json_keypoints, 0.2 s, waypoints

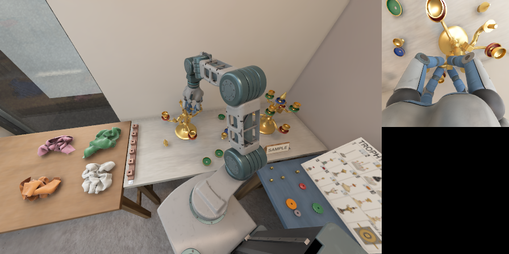R 488 -203 1007, 2 1 -100, 100 2 2, 18, tips 0 -16 157, 19 0 157, 0 20 157, -18 0 157. Base. Head -33 51. Camera 4 122 1549, 53 -34 -77, -54 -84 0
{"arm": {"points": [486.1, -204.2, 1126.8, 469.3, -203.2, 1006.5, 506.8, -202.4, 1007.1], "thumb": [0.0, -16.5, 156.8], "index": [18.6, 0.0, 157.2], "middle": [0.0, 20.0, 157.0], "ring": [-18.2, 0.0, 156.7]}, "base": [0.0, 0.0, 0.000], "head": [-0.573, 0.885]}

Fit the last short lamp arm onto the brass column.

{"arm": {"points": [486.7, -203.4, 1112.7, 475.6, -202.6, 992.7, 498.6, -202.1, 992.8], "thumb": [0.0, 0.4, 147.9], "index": [-7.3, 0.0, 142.3], "middle": [0.0, -6.7, 142.0], "ring": [6.8, 0.0, 141.7]}, "base": [0.3, 0.0, 0.000], "head": [-0.572, 0.885]}
